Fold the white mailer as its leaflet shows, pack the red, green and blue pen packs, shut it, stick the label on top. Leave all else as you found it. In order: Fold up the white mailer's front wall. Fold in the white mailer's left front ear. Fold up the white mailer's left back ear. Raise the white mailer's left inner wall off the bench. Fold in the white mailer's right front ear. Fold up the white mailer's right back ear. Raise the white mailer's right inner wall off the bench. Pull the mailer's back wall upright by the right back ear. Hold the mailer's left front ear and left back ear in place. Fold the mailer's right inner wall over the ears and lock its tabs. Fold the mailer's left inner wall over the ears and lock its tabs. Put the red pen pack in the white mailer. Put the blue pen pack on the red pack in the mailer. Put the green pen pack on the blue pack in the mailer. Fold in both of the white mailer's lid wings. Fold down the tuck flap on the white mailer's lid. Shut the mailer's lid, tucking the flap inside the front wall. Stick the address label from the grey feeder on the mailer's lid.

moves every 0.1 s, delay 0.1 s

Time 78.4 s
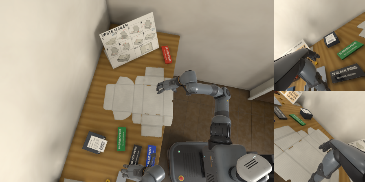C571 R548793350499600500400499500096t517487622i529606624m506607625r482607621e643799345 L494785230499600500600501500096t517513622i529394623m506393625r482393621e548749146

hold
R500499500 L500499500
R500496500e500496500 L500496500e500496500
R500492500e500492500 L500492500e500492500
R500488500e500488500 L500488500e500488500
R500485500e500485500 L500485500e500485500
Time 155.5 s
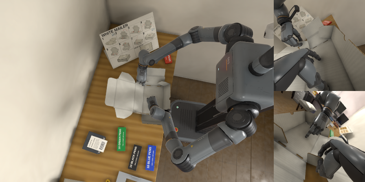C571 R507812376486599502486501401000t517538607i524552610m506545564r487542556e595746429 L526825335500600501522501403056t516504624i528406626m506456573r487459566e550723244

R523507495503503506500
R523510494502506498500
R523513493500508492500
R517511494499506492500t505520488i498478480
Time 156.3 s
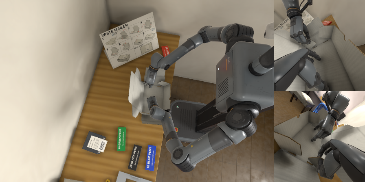C571 R520815374481598507474502403000t516538607i524552610m506545564r486543556e610750432 L526825335500600501522502403057t516504624i528406626m506456573r487459566e551724244

R508513495498504495500
R505513496498501496500
R504514498
R502515498499499497500
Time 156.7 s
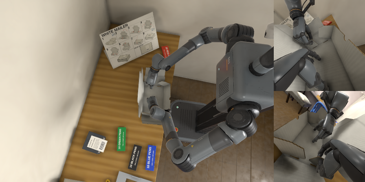C571 R522818373485599505468500405000t516538606i524552610m506545564r486543556e612751431 L526825335499600501523501403056t516504624i528406626m506456573r487459566e551724244

R502517498
R501518499499499496500t505521488i499479481
R501517500
R500516500
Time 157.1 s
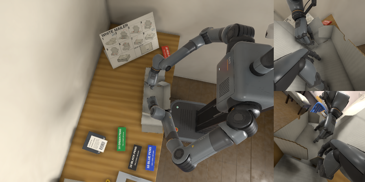C571 R524820372485599503468498405000t517537606i524551610m506546561r486543556e613752430 L526825335499600501523501403056t516504624i528406625m506456573r487459566e551724244

hold
hold
R499516500
R499518500
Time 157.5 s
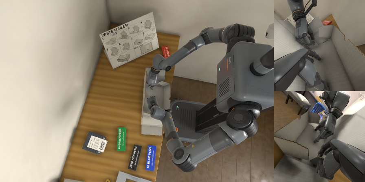C571 R524820372485599503468498405000t516537606i524551610m506546561r486543556e613752430 L526825335499600501523501403056t516504624i528406625m506456573r487459566e551724244

hold
R499518501
hold
hold
L503511493t501496500i500503500r500500499
